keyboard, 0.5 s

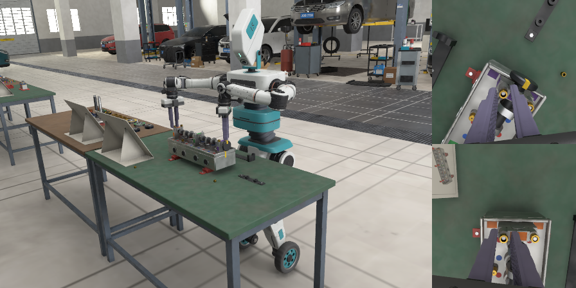R -276 576 2209, -1 100 1, 84 0 55, 21. L 25 576 1925, 0 100 0, -20 0 -98, 21. Base. Camera 763, -1 30 95, 100 5 0

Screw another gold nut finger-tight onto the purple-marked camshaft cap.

R> q62 L> q62
